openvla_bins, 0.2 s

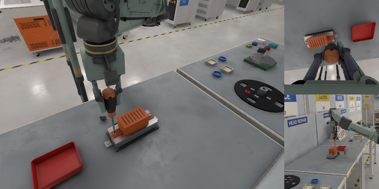R -89 17 404, -4 74 67, -92 23 -31, 31. Base. Camera 499, 4 -74 -67

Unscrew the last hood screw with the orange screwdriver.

129 128 128 131 62 68 0 128 128 128
